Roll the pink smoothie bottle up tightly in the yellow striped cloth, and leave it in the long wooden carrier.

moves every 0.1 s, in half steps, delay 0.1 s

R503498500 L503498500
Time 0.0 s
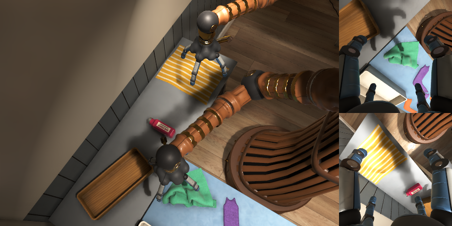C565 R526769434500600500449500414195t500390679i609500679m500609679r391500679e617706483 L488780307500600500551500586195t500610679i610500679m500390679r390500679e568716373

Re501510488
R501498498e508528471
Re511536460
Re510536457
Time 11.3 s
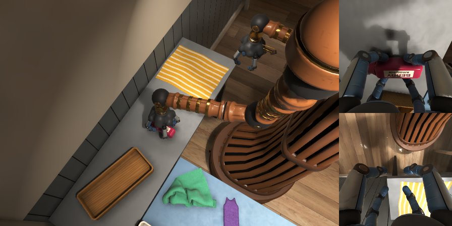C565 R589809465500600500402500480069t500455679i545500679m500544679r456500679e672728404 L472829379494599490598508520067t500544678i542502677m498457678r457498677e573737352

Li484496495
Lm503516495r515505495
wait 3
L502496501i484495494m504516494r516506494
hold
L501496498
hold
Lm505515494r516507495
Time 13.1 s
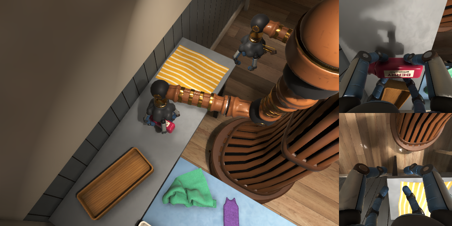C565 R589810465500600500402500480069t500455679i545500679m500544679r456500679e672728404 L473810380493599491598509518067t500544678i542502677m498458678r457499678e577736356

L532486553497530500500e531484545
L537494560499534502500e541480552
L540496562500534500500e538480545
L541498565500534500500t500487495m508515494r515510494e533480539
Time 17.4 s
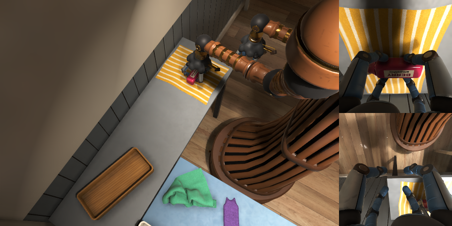C565 R589810465500600500402500480069t500455679i545500679m500544679r456500679e672728404 L519828460490599506519508402067t500544678i542502678m499457678r457500678e591726379

Lt500501500i501500500m500499500r499500500
Lt500501500i502500500m501499500r499500500
Lt500502500i502500500m501498500r499501500
Lt500502500i503499500m501498500r498501500
Lt500506500i507499500m502493500r494502500
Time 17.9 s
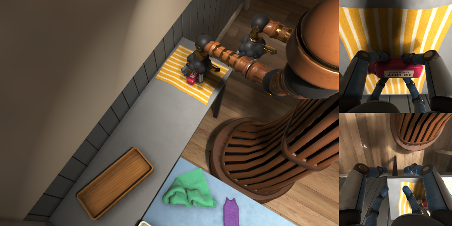C565 R589810465500600500402500480069t500455679i545500679m500544679r456500679e672728404 L519829460490599506519508402071t500546678i544502678m498455678r455498678e590726380

Lt500509500i510498501m502489500r490502500
Lt500506500m502490500r490502500
Lm501495501r495500501
Lr499500500
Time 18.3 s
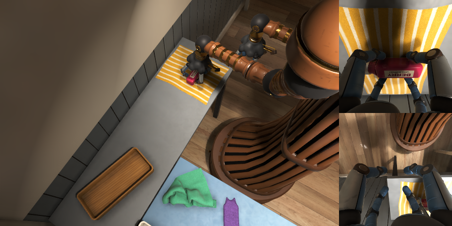C565 R589810465500600500402500480069t500455679i545500679m500544679r456500679e672728404 L519829460490599506519508402089t500554678i553501678m500446678r447500678e590726380

Lm500501500
Lt500500501
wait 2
R495500496498500499500 L501480498
R488504496498502496500 L501460496
R479508494498502496500 L503444492e520498498
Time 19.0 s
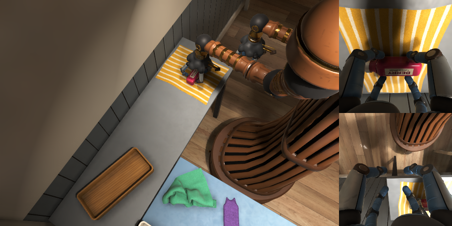C565 R588810465500600499402500480069t500455679i545500679m500544679r456500679e672728404 L519827460489599506519508402089t500555679i554500679m500446679r445500678e591727379

R472512491497504495500 L505438487500498497500t500496499i498500500m500502500r502500500
R463516489495504491500 L515452468496496492500t500494499i492500500m500508500r508500500
R453520489493504489500 L522474443491494485500i495500500m500510500r510500500
R449522488491506488500 L530492422488492480500t500496500i495500500m500504500r504500500
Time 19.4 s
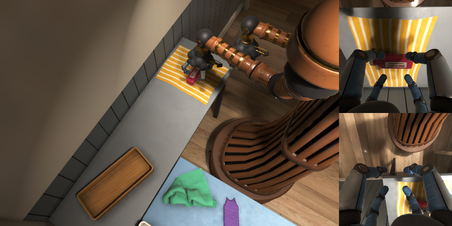C565 R581813463507600496402506483069t500455679i545500679m500544679r456500679e665732409 L522815455493600505522506403081t500550678i551500679m500449679r449500679e595727376

R449522488491506488500 L539504408484490478500t500496500i495500500m500504500r504500500e513510470
R459518488493504492500 L538506413486492479500e514508475
R470516489494504495500 L535506423489492481500t500499500i497500500m500504500r503500500e531490506
R476518489495504496500 L535512429489492481500i500499500m500500501r500500501e553466546
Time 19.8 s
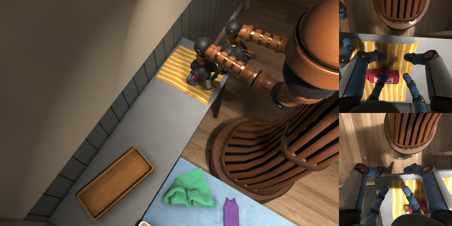C565 R571818461514598490402513486069t500455679i545500679m500544679r456500679e653737417 L529815437508600497528495404072t500546678i545500679m500455679r454500679e598730368

R479522488497502498500 L546528432490494484500t500498500i497500499m500503499r503500499e563452565
R485522490 L548540439491496488500t500493498i489500497m500510497r510500497e554454555
R489518491500500500500 L540538458t500499500i500500501m500500499r501500500e534466537
R495512491 L527528475494500498500t500501501i502500501m500497501r498500501e519478525
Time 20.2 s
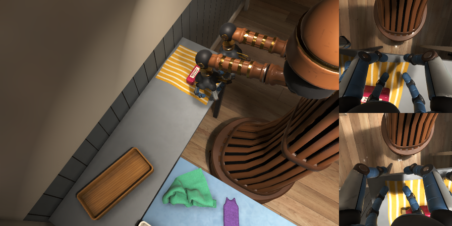C565 R567823459516598487402514487069t500455679i545500679m500544679r456500679e647738421 L539822423518598493532487406062t500542678i540500677m500460677r460500677e611721378

R499504494500500500500 L513514487m500494502e506490515
hold
hold
Li501500500
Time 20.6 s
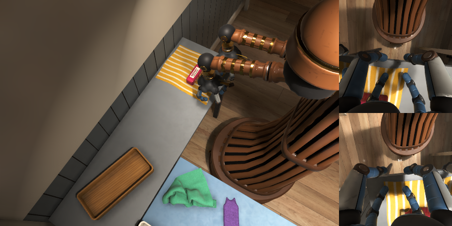C565 R566824458516598487402515487069t500455679i545500679m500544679r456500679e647738422 L541824421519598491531485406070t500545679i544500679m500456679r456500679e614718381

hold
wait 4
L498496499
L493492505502502501500
L487484510503504502500
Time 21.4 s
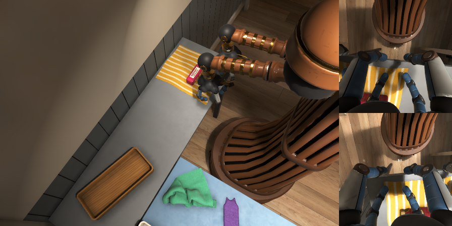C565 R566824458516598487402515487069t500455679i545500679m500544679r456500679e647738421 L541824421519598490531485406070t500545679i545500679m500456679r456500679e614718381

L480478515505506504500e491508493
L477472520505508504500e486514489
L473464525505510504500e483512489
L472458529506510505500e480512490
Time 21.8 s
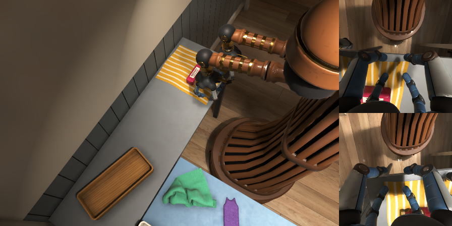C565 R566825458516598487402515487069t500455679i545500679m500544679r456500679e647738421 L537821425516598492528488405070t500545679i545500679m500455679r456500679e612720380

L473452535508512506500e480514487
L473446537508516506500e478516486
L479442540508518506500e474516485
L485440542508520506500e474518482
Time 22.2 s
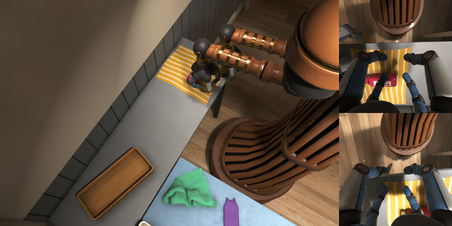C565 R566825458516598487402515487069t500455679i545500679m500544679r456500679e647738421 L530809433511599495518493402070t500545679i545500679m500455679r456500679e607723378

L494436541508524506500e472518481
L500436538508524506500e472518478
L508442535505522507500e466520476
L509458527503516505500e458522472
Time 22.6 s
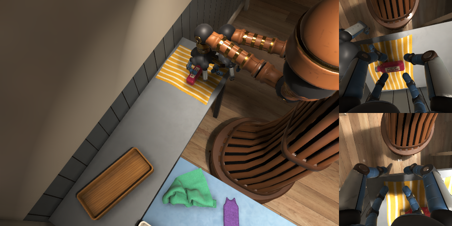C565 R566824458516598487402515487069t500455679i545500679m500544679r456500679e647738421 L528795443505600499501499400070t500545679i545500679m500455679r456500679e601727373

L503484515502506504500e449524468
L497512500499494504500e444524461
L493534487496484502500e442524457
L491548475494480501500e443522456
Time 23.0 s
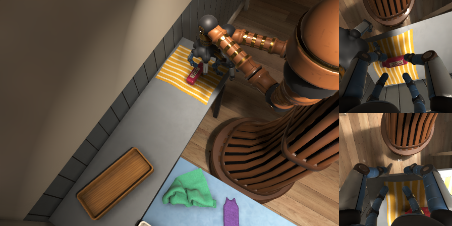C565 R566824458516598487402515487069t500455679i545500679m500544679r456500679e647738421 L529791447500600498496498400070t500545679i545500679m500455679r456500679e591732366

L494554465494478501500e447520451
L502556461496478499500e451518446
L508556458497480498500e455514447
L513554457498482493500e459512448
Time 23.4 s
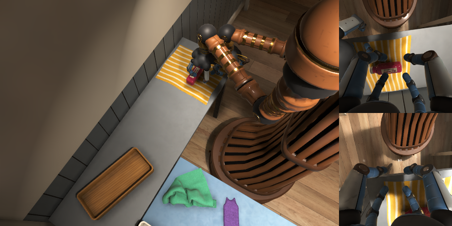C565 R566824458516598487402515487069t500455679i545500679m500544679r456500679e647738421 L528803441500600493512493401070t500545679i545500679m500455679r456500679e579736355

L519550459499484492500e463508450
L524544460500486490500
L527540463501488488500
L527536465500490487500
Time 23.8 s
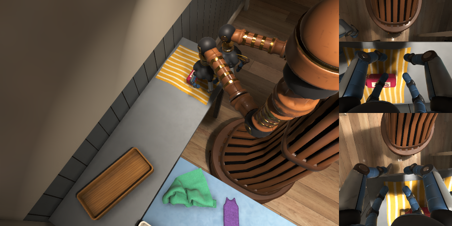C565 R566824458516598487402515487069t500455679i545500679m500544679r456500679e647738421 L532814432506599491524490403070t500545679i545500679m500455679r456500679e571738343

L526530467500490487500
L523524470500492490500
L519520472499492492500
L517516478499494492500
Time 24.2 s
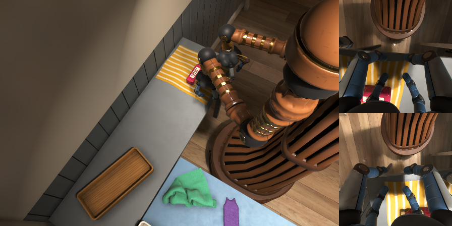C565 R566824458516598487402515487069t500455679i545500679m500544679r456500679e647738421 L538821425514599491530487405070t500545679i545500679m500455679r456500679e565739334

L512510484499496494500e499500489
L507506488500496497500e502502491
L503502492
hold
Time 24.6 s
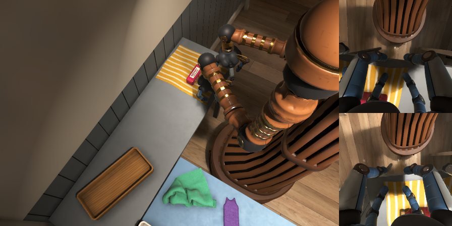C565 R566824458516598487402515487069t500455679i545500679m500544679r456500679e647738421 L541824421518598491533486407070t500545679i545500679m500455679r456500679e564739331

hold
hold
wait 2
L503500500
hold
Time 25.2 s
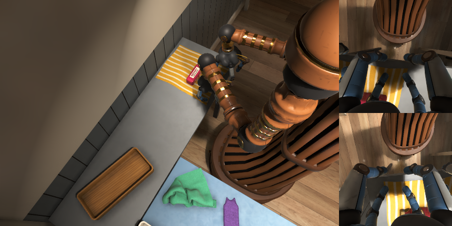C565 R566824458516598487402515487069t500455679i545500679m500544679r456500679e647738421 L541824421519598491534485407070t500545679i545500679m500455679r456500679e564739331

hold
hold
R501510498 L503510500
R501520498 L504520498
R501524498 L502526497
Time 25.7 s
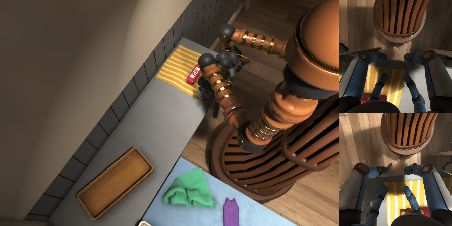C565 R566825458516598487402515487069t500455679i545500679m500544679r456500679e647738422 L541825421518598491534485407070t500545679i545500679m500455679r456500679e564739331

R501524498 L501526498500498500500
R501520498 L501520498
R500514500 L501512498
L501508498
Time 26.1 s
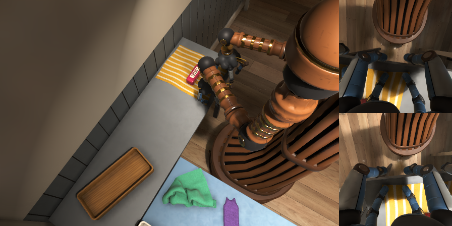C565 R566831458516598487402515487069t500455679i545500679m500544678r456500678e646738422 L542831421519598491535485407069t500545679i545500679m500456678r456501679e565739332

R502506497r498501501
Rm498502501 Lm499498501r498498501
Lm498497501
Rt500502500i497500500m498500501r500502501 L502506497t500497500i497500500m499500501r501498501
